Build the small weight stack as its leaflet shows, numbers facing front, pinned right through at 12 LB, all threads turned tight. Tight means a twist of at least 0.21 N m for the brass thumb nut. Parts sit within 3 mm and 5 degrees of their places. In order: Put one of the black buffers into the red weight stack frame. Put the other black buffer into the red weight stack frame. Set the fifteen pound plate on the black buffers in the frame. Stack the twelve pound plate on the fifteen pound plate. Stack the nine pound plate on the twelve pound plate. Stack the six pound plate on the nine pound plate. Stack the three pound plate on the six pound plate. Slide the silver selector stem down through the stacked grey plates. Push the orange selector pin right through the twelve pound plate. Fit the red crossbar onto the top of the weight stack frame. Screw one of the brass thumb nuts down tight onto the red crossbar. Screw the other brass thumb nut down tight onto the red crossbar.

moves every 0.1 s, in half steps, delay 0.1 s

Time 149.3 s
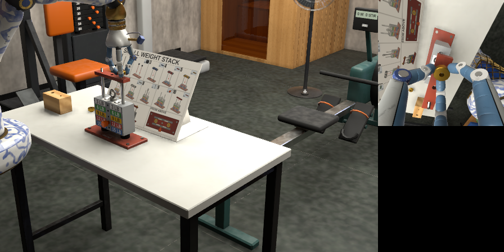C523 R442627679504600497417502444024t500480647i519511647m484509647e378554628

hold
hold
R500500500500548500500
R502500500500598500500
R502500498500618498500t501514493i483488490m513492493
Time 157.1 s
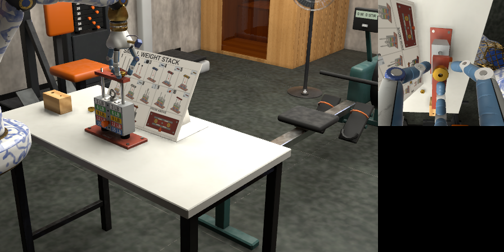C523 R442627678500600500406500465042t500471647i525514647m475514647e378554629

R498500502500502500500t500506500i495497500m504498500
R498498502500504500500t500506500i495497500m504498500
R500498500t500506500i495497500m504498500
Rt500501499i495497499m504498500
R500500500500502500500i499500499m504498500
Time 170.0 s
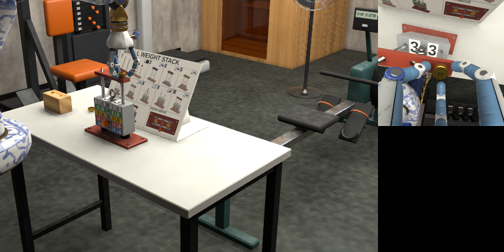C523 R442627678500600500565500424042t500471647i525514647m475515646e369550646

R502500500500382502500
R502500500500382502500
R502500500500384502500
R502500502500382500500
R502500502500382500500
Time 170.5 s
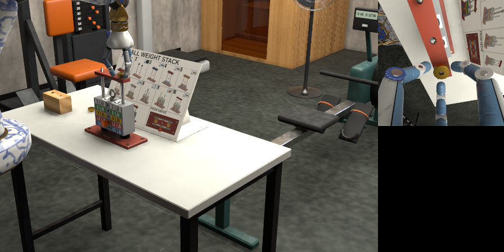C523 R443627678500600500597500524042t500471647i525514647m475515646e370551643

R500500502500382502500
R500500502500382502500e513502481
R500500502500384502500
R500498502500384500500
R498500502502382500500
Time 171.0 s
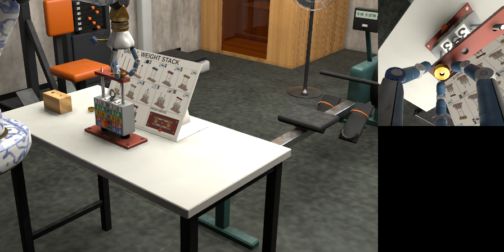C523 R443627678500600500532500595042t500471647i525514647m475515646e373551639

R498500502500382502500
R498500502500382502500
R498500502500382500500
R498500498500382500500e508506478
R496500499500384500500
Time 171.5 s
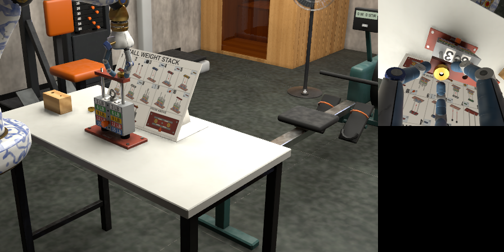C523 R442627679500600500429500571042t500471647i525514647m475515646e374552636

R498500500500384502500
R498502500500382502500
R500502498500390500500
R498502498500432500500
R498500500500476500500
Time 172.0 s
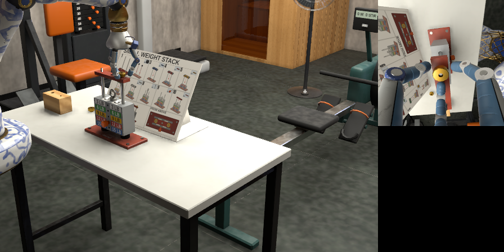C523 R442628678500600500404500473042t500471647i525514647m475515646e378554630

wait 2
Rt500503500i497499500m502499500
Rt500505500i496497500m504498500
R500500500500502500500t500505500i496497500
Rt500505500i496497500m504498500
R500500500500502500500t500505500i495498500m504498500
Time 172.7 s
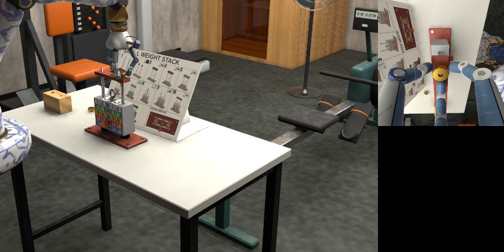C523 R442628678500600500404500472033t500476647i521512647m478513646e378554630

Rt500501500i495498500m504498500
R500498500500502500500i495498500m504498500
Ri500500499m504497500
R500500500500502500500t500502499i498499499m500499500
R500500500500510500500t500513495i484491492m513492493
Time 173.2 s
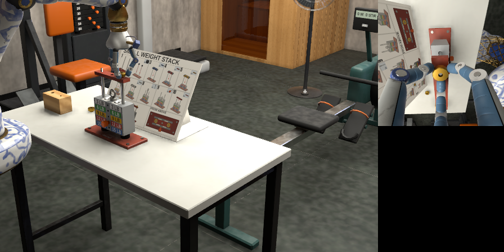C523 R442628678500600500404500474028t500477647i519511647m482511647e377554630

R500500502500548500500t500521490i474485484m523487485
R500500502500586500500t500522489i474485483m524486484
R500498502500608498500t500522489i473484482m524485484
R502498502500616498500t500524487i470482479m526483481
R502498500500618500500t500526485i467481475m529482478e494496513
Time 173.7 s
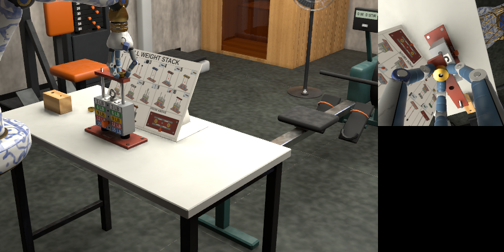C523 R442628679500600500408500539024t500480646i517510646m484510646e375552634

R502498500500618500500t500527484i466480473m530481476
R504498499500618498500
R504498497500618498500
R504498497500618498500
R504498497500618500500
